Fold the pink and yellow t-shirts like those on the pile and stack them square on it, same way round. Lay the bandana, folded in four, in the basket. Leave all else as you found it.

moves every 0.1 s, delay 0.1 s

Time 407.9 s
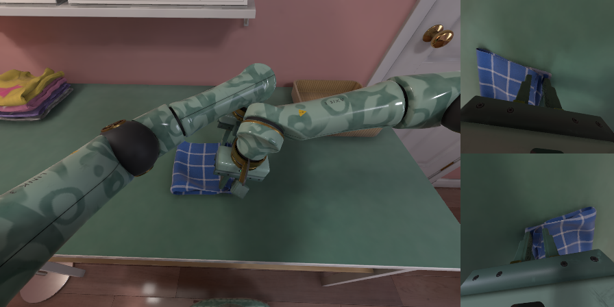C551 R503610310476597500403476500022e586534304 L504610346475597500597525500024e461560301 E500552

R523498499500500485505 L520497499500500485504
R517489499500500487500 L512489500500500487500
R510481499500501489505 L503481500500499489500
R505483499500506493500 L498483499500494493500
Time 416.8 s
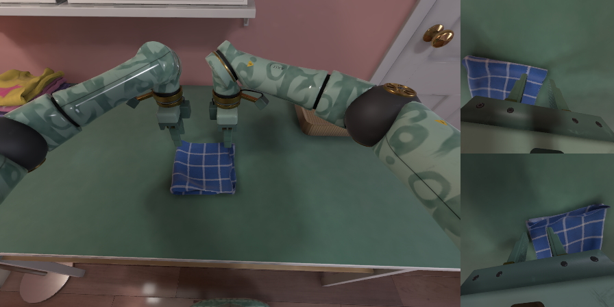C551 R501604345500600494501494400038e560547306 L466604347499600494499506600041e415556299 E500552

R499507499501500500504 L500506499501500500504
R498512500 L500511499
R498514500 L500514498501501499500
R499513499 L500513498
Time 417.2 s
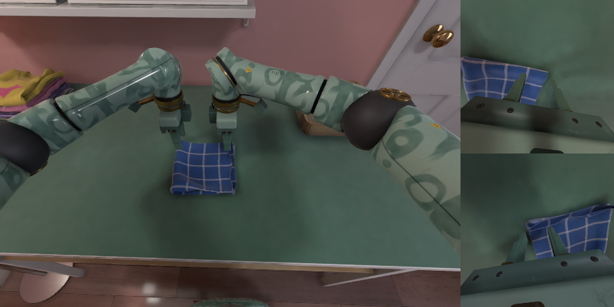C551 R500609345500600495501495400042e559550306 L466609346500600495500505600045e415559298 E500552

R499509499 L499509499
R499505499
L500501500
hold
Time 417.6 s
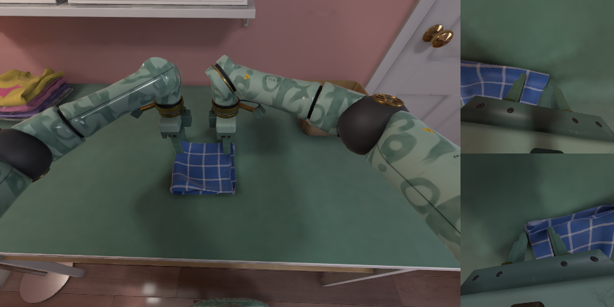C551 R500612345500600495501495400042e558551306 L466611346500600495500505600045e414561297 E500552

R500500500
hold
R500500499 L500500499
R500504499 L500504499
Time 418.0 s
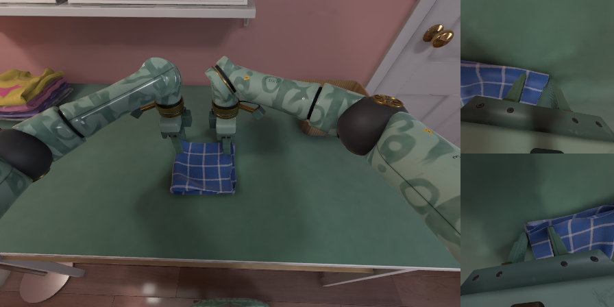C551 R500612345500600495501495400042e559551305 L466611346500600495500505600045e415561297 E500552

R500506499 L500507499
R500505499 L500506499
R500504499 L500503499
R500503500 L500504499
